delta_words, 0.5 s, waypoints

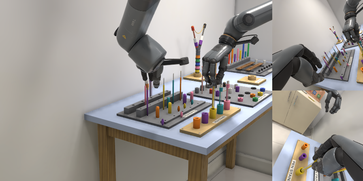R 279 346 1305, -5 100 -1, -84 -4 -54, 4, tips 17 36 123, 24 57 125, 6 56 125, -13 41 60. L 55 284 1093, 10 86 50, 8 50 -86, 14, tips 17 -32 124, 25 -62 124, 6 -62 125, -14 -63 121. Camera 491, 0 28 96, 100 1 0

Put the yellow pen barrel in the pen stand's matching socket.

R left 1 down 23 near 1 tipaway 0 close 4t500506498i500498499m500496498r500500500 L right 0 close 1t500500499i500500501m500500500r500500500
